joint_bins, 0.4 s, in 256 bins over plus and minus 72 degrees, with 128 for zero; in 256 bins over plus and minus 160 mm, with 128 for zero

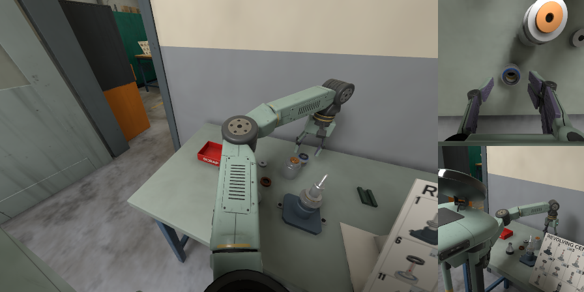R joints -26 104 83 70 79 101 135, 825 -104 78, 0 0 -100, 0 100 0, 67. Torso joints 599. Base. Camera 234 36 481, 71 33 -62, 42 -91 0

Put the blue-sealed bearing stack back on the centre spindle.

128 127 129 129 128 127 128 143 128 128 128 128
